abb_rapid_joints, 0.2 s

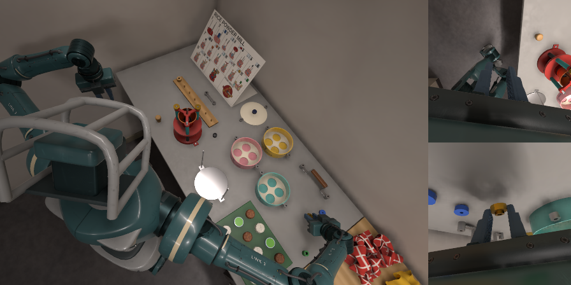R joints 52 94 -85 66 -36 52 -85, 357 -644 44, 45 26 -86, -53 85 -2, 26. L joints 119 72 -86 128 117 -108 -74, 301 281 311, 0 0 -100, 71 -70 0, 25. Torso joints 386. Base. Camera 9 -249 1020, 42 13 -90, 46 -88 9
T_ROB_R: MoveAbsJ [51.5,93.7,-85.0,65.6,-36.5,51.7,-85.5], vmax, fine, tool0;
T_ROB_R: g_MoveTo 26.4;
T_ROB_L: MoveAbsJ [118.5,72.4,-85.7,128.4,117.1,-108.4,-73.7], vmax, fine, tool0;
T_ROB_L: g_MoveTo 25.0;
Set_torso [385.5];
Set_base [0.0,0.0,0.0];

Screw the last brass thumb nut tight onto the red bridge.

T_ROB_R: MoveAbsJ [52.7,91.1,-77.7,69.2,-65.2,57.9,-65.6], vmax, fine, tool0;
T_ROB_R: g_MoveTo 0.0;
